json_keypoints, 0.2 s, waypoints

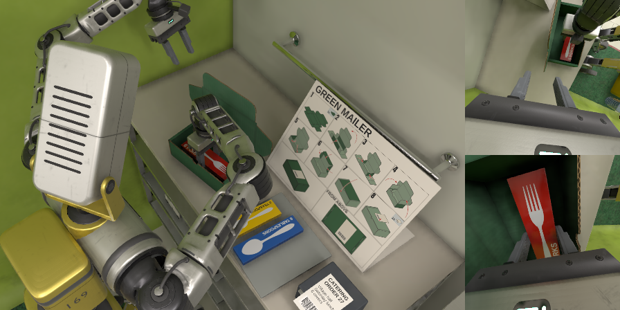R 431 129 39, 0 0 -100, -100 -7 0, 51. L 498 309 279, 15 -33 -93, -99 -7 -14, 46. Base. Camera -44 -507 1036, 42 47 -78, 74 -67 0
{"right": {"points": [430.9, 129.1, 159.2, 466.1, 131.2, 39.1, 395.2, 126.4, 39.3]}, "left": {"points": [479.4, 348.9, 390.9, 465.1, 306.8, 274.6, 530.5, 311.5, 283.7]}, "base": [0.0, 0.0, 0.000]}

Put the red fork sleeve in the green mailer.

{"right": {"points": [431.4, 128.3, 141.2, 464.6, 130.4, 21.2, 398.2, 125.8, 21.2]}, "left": {"points": [479.4, 348.9, 390.8, 465.1, 306.8, 274.6, 530.4, 311.4, 283.7]}}
